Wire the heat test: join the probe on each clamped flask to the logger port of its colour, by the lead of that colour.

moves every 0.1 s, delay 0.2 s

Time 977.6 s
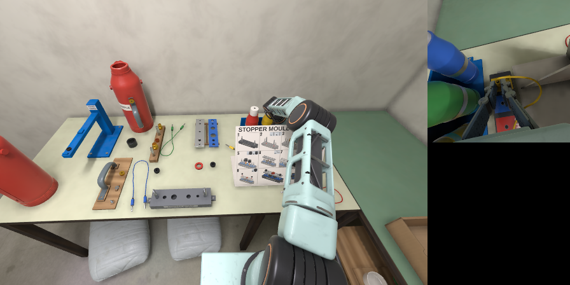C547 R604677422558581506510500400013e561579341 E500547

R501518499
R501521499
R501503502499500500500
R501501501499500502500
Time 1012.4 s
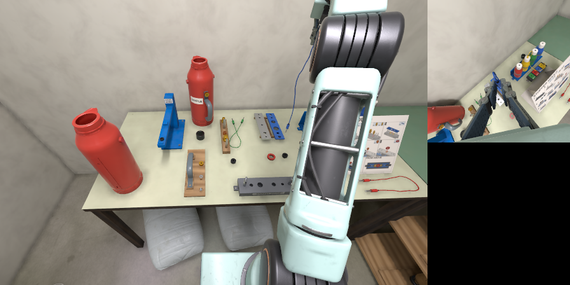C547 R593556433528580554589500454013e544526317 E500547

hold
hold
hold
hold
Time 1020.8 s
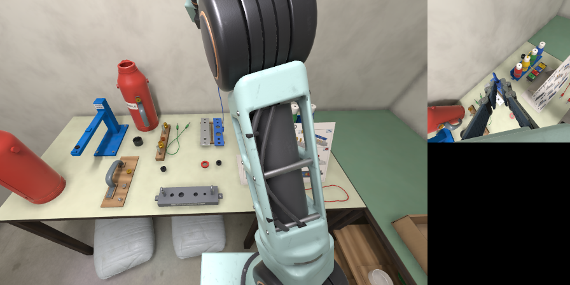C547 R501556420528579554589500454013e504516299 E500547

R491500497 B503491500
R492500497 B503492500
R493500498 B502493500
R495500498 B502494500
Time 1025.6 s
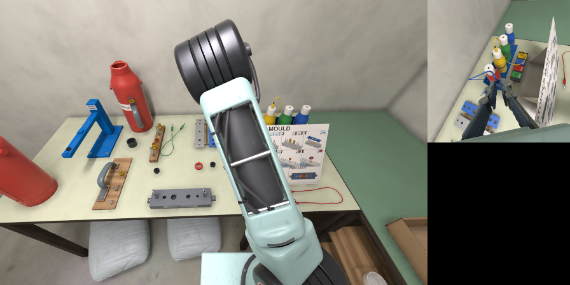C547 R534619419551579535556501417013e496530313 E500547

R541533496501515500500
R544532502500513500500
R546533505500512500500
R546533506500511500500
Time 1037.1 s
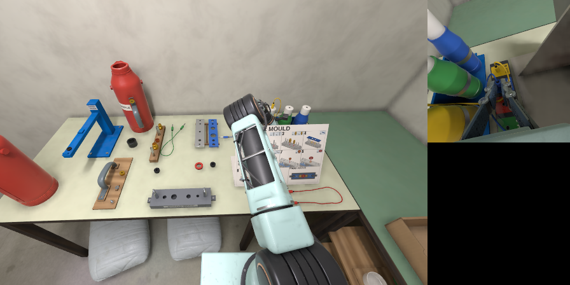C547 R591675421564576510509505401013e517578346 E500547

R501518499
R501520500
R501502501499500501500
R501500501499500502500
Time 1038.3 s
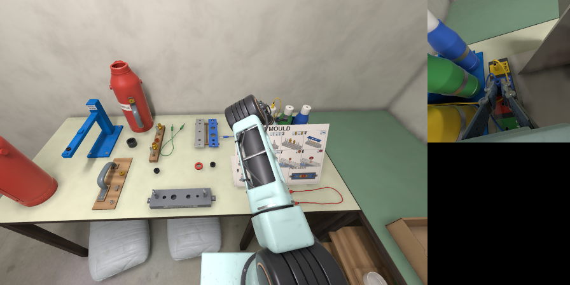C547 R591678420562578509509504400013e517578345 E500547

R500499500500500500500
hold
hold
hold
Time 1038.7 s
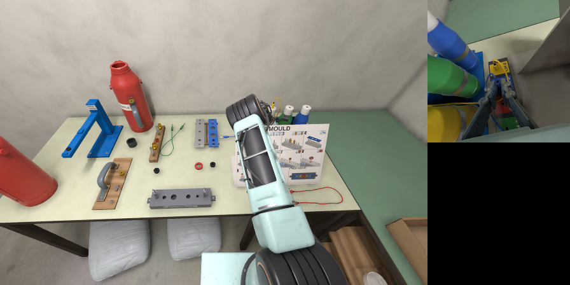C547 R591678420562578509509504400013e518577345 E500547

R500500500
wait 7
R500500500500500500524
hold
hold
hold
hold
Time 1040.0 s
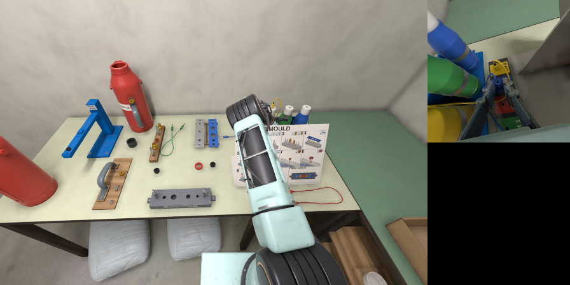C547 R591678420562578509509504400029e518578345 E500547

hold
R499500500
R497494499
R493486498501500499500
R486477498
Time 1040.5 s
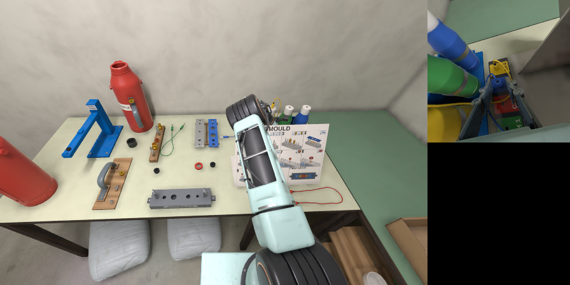C547 R591678420562578509509504400037e518578345 E500547

R478470498500500500500
R471466497499502503500
R465466497499503505500
R459475499498506511500
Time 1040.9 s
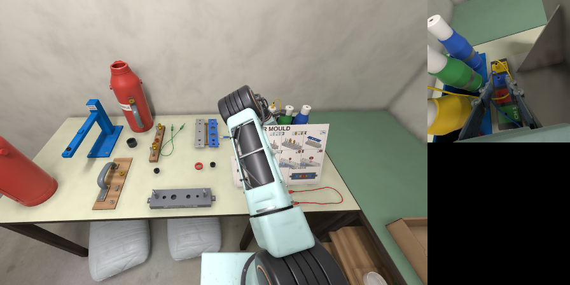C547 R583667419562578509509505401037e512570342 E500547

R450484502498510517500
R445493504498513523500
R440499507500515528500
R442506512502516530500
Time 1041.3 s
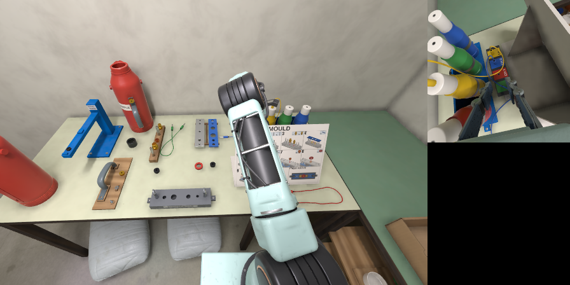C547 R563657419546589502497504400037e512560339 E500547

R443511517504516530500
R448517523506516529500
R452522529508516529500
R461527529509514525500
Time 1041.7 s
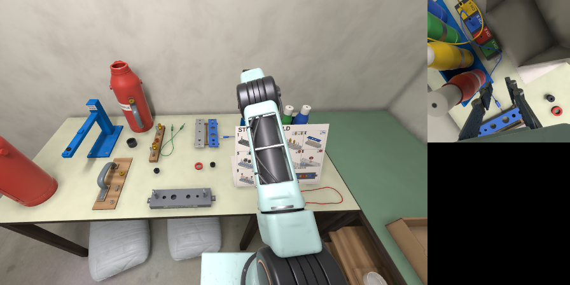C547 R541659423510599499476501403037e522562341 E500547

R470530525509511520500
R479530518507508513500
R488528511504505507500
R494522506
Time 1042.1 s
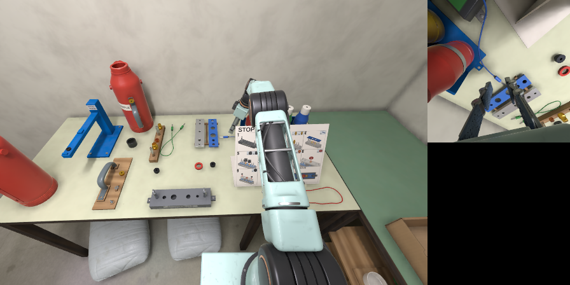C547 R522671435474596513456500410037e530572345 E500547

R498515502
R500507501
hold
hold
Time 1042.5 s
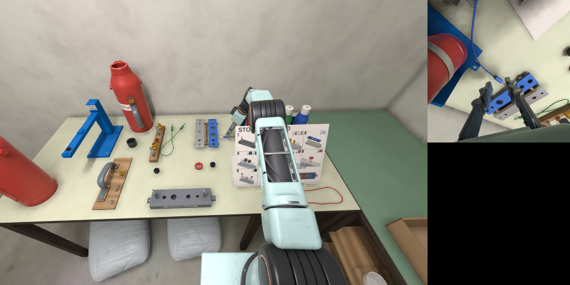C547 R519679438470594516453500412037e532579346 E500547

hold
R498505502
R496511504500499501500
R494518505
R494521506
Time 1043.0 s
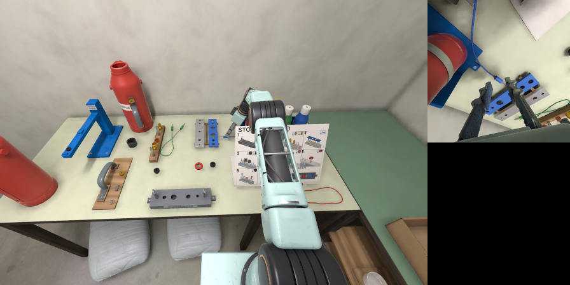C547 R519680438470594516453500412037e532581346 E500547

R494519504500499500500
R497515502
R499510501
R500505500
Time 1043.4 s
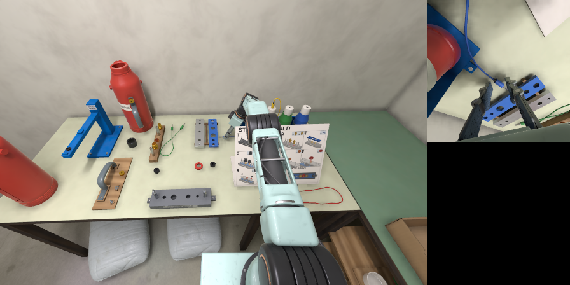C547 R517688440469594515454500411037e532593347 E500547

R500503500
hold
hold
R500503500500500500490
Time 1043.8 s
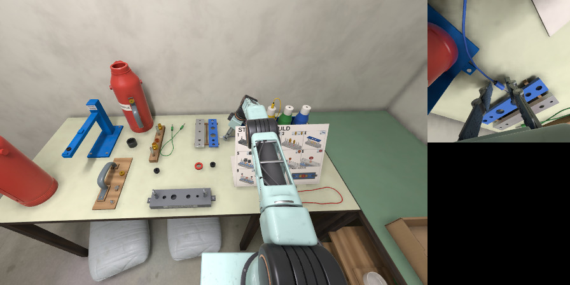C547 R516691441469594516455500411037e532596347 E500547

R500503500500500500490
R500503500500500500490
R500503500500500500469
hold
hold
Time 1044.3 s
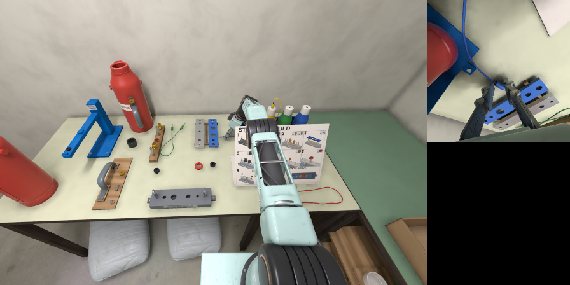C547 R516691441469594516455500411027e532596347 E500547

hold
hold
hold
hold
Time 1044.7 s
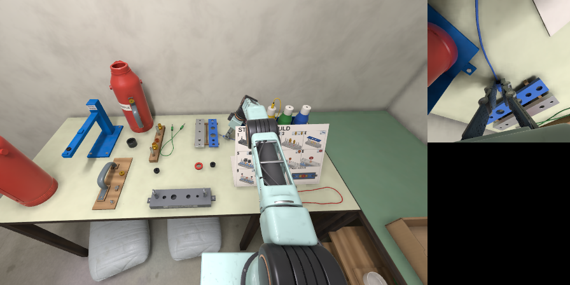C547 R516691441469594516455500411013e532597347 E500547

R500499499
R500494499
R500483499
R500470498500499499500
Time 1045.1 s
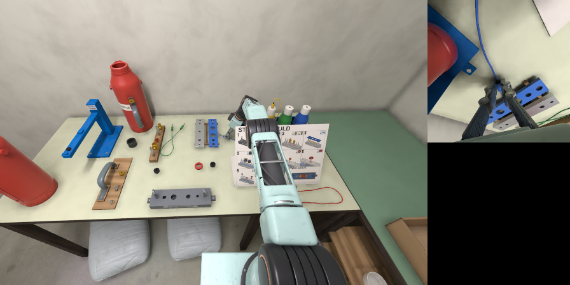C547 R516691440469594516455500411013e532596347 E500547

R502459495499497497500
R504451491497495494500
R506446487495492492500
R508442484495490489500
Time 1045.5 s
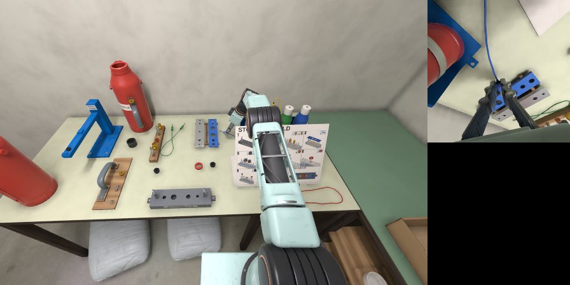C547 R517679439471594515456501410013e530583346 E500547

R514441483494488486500
R519442483494486483500
R527446483495484481500
R534448484496482479500
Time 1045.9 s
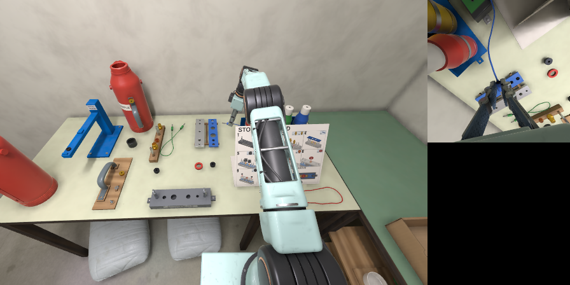C547 R521654433485599506469501405013e526567343 E500547

R539451485497482478500
R541455487498482477500
R546460490499483476500
R552466493501484475500
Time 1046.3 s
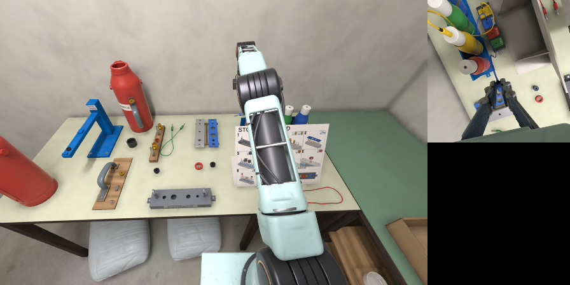C547 R535632426514599501495501400013e520554338 E500547

R557477498504485475500
R561484501505485474500
R563489504506487474500
R564491506508488475500
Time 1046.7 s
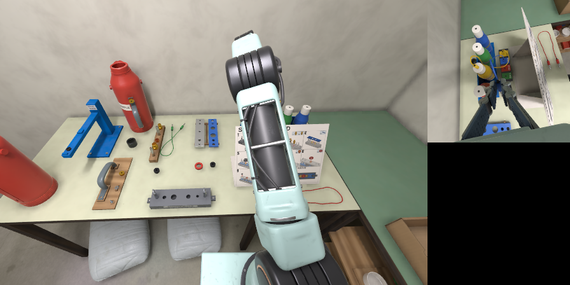C547 R557617423546588510520501402013e513542330 E500547

R563494507508488477500
R561497508508490480500
R561502511508492483500
R559505514507493486500
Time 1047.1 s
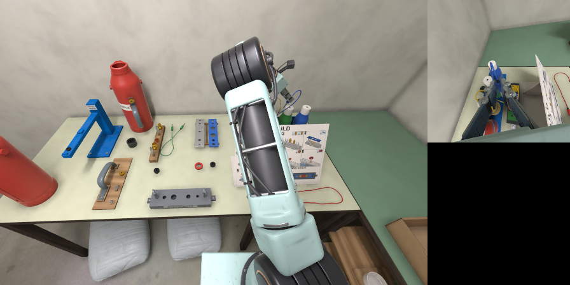C547 R585613425571565529538500407013e508539327 E500547

R554507516506494488500
R548509519506495489500
R536513523505496491500
R520517527504497494500
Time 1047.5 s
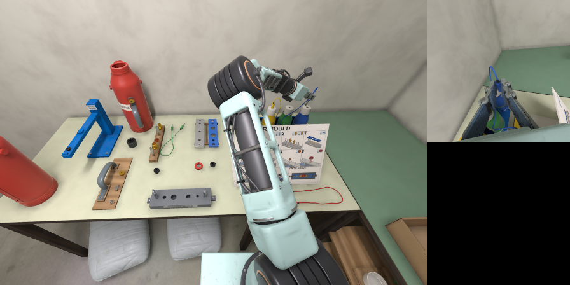C547 R610615430579545542547500412013e507551334 E500547

R508519528503499496500
R499518526501499498500
R496516521
R497510512
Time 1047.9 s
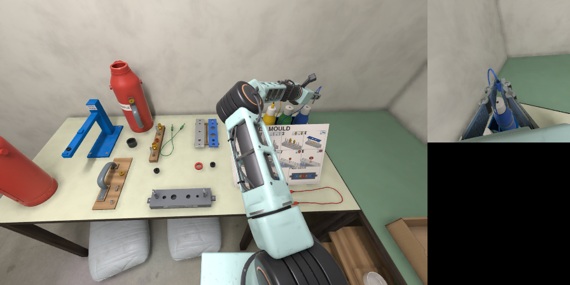C547 R621621440581535546549500413013e512569342 E500547

R498506506
hold
hold
R500500500
